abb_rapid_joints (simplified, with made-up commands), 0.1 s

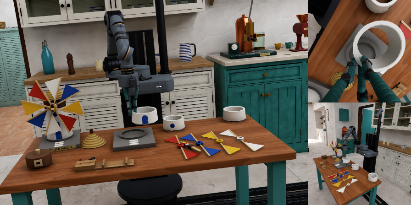R joints 65 -78 23 119 -11 44 12, 431 -65 132, -1 0 -100, 18 98 0, 16. Torso joints 691. Base. Camera 2079 -61 583, -97 6 -24, 9 99 -9
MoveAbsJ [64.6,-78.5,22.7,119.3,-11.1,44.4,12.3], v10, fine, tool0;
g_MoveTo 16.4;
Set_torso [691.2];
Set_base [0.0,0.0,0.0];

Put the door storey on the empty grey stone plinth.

MoveAbsJ [68.0,-73.4,26.2,118.4,-10.6,41.2,5.3], v400, fine, tool0;
g_MoveTo 9.1;
Set_base [0.0,0.2,0.0];
